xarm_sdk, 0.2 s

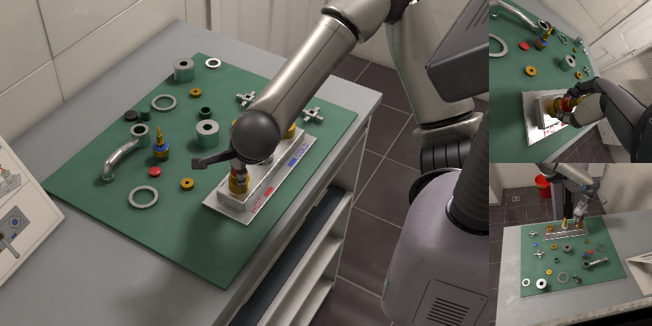R 413 -112 78, 0 0 -100, 47 -89 0, 24, tips 13 20 104, 20 58 105, 5 57 105, -8 36 47. Camera 148 544 815, 26 -66 -71, -93 -37 1
arm.set_servo_cartesian([412.7, -112.4, 78.4, -179.9, -0.2, 27.7])
arm.set_gripper_position(258)
arm.move_thumb(12.7, 20.3, 104.2)
arm.move_index(19.7, 57.5, 105.2)
arm.move_middle(5.4, 57.4, 105.3)
arm.move_ring(-8.2, 36.0, 47.4)

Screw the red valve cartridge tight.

arm.set_servo_cartesian([413.3, -112.0, 78.8, -179.8, 0.3, 30.0])
arm.set_gripper_position(260)
arm.move_thumb(12.7, 18.8, 104.1)
arm.move_index(19.8, 59.1, 105.3)
arm.move_middle(5.3, 57.9, 104.8)
arm.move_ring(-8.2, 36.0, 47.3)
